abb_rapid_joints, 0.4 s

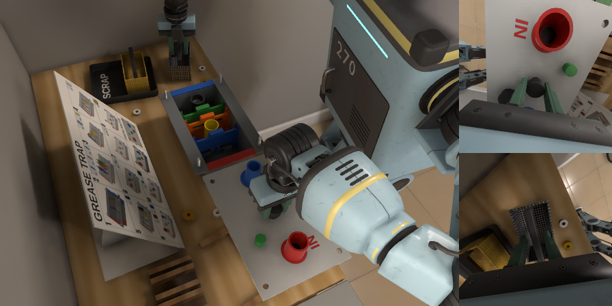R joints 79 70 -81 97 81 -79 -52, 430 -441 929, 0 0 -100, -98 19 0, 32. L joints 114 54 -107 128 92 -80 -8, 350 224 1029, 0 1 -100, 99 17 0, 33. Torso joints 506. Base. Camera 559 524 1705, -19 -55 -81, -96 26 5
T_ROB_R: MoveAbsJ [78.8,69.7,-81.4,97.0,81.1,-79.3,-51.7], vmax, fine, tool0;
T_ROB_R: g_MoveTo 32.4;
T_ROB_L: MoveAbsJ [113.7,53.5,-107.4,127.6,92.2,-80.4,-7.7], vmax, fine, tool0;
T_ROB_L: g_MoveTo 32.8;
Set_torso [505.6];
Set_base [0.0,0.0,0.0];

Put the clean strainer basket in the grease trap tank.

T_ROB_R: MoveAbsJ [78.8,69.6,-81.4,96.9,81.1,-79.3,-51.7], vmax, fine, tool0;
T_ROB_R: g_MoveTo 6.4;
T_ROB_L: MoveAbsJ [113.8,53.5,-107.3,127.7,92.5,-80.5,-7.7], vmax, fine, tool0;
T_ROB_L: g_MoveTo 24.4;
Set_base [-0.1,-0.2,0.0];
